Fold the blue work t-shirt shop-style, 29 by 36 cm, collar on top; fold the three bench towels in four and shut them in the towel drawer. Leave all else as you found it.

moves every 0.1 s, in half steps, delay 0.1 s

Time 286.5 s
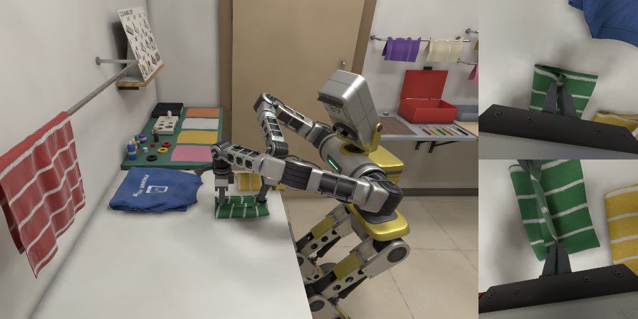C528 R523676493476597499497500600002e530604562 L486677489500600500497500600009e544618445

R500520507 L498522506
R499516504 L499516504
R499512502 L500510503
L500506500
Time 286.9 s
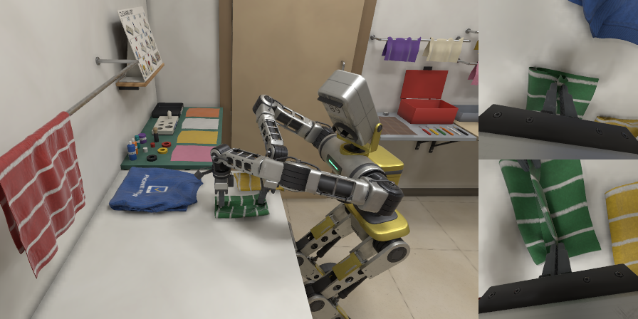C528 R523680494476597499497500600002e529606563 L486681490500600500497500600009e543620446

hold
R500500500
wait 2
R500500510 L500500507
R499502519 L498502516
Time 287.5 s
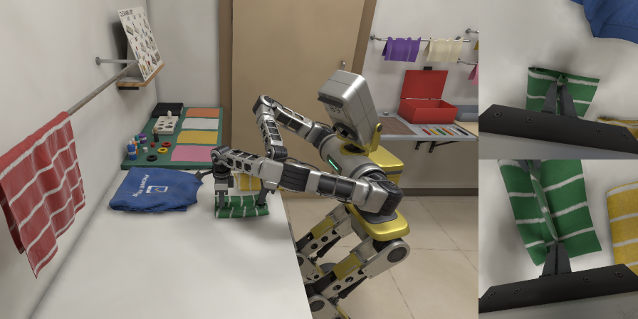C528 R523681494476597499497500600002e529607563 L486681490500600500497500600009e543621446

R498504523 L499504522
R499506522 L501506520
R500506517 L500506514
R499504512500500500514 L500504510500500500508
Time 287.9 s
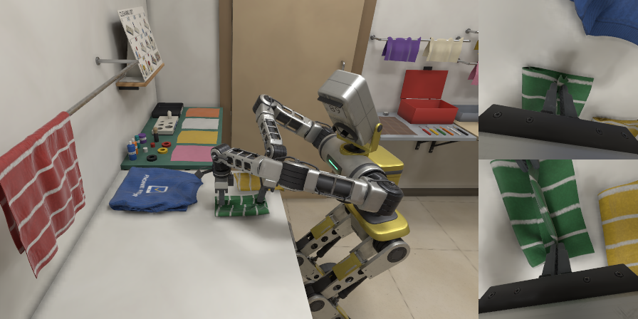C528 R523681498476597499497500600002e529607568 L486682494500600500497500600009e543622449

R499502509 L500502507
R500500510500500500519 L498500506500500500513
R500500510 L500500507
R500498507 L500498507
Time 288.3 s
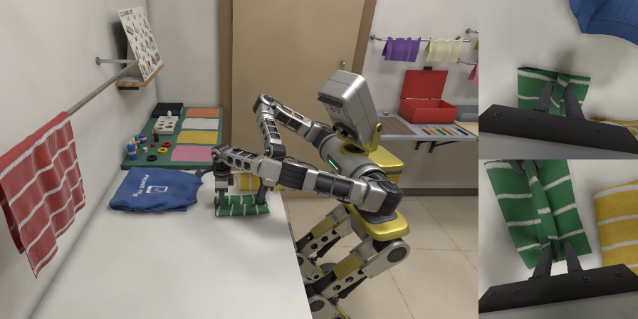C528 R523682501476597499497500600024e529608570 L486682495500600500497500600024e543623451

R500488503 L499488504
R500476500500500500496 L500476500500500500496
R500468493 L501468491
R500468486500500500494e508480486 L500468483500500500494
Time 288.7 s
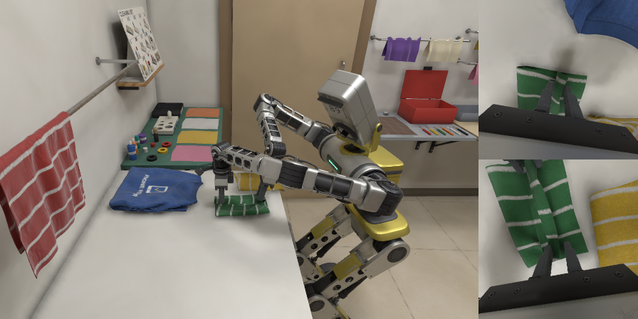C528 R523679502476597499497501600020e530607572 L486680496500600500497500600020e543622453

R501476474 L500476476
R501488471 L501486474
R501498481 L501496481
hold
